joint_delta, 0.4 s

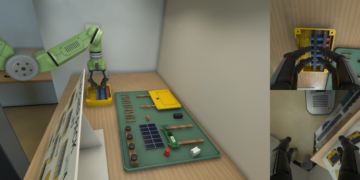R joints -20 -44 91 72 106 164 35, 377 -91 962, 0 0 -100, 0 100 0, 126, tips 18 -74 147, 18 74 147, -18 74 147, -18 -74 147. L joints 79 -30 59 83 122 147 -85, 147 518 868, 1 0 -100, 61 79 1, 16, tips 19 16 147, 18 -16 146, -18 -16 146, -18 16 147. Torso joints 726. Base. Camera 726 86 1237, -53 69 -49, 78 63 5

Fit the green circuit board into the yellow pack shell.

R500501500499500500500500 L431528505470493501489523t500513500i500486501m500486501r500513500 B500500500
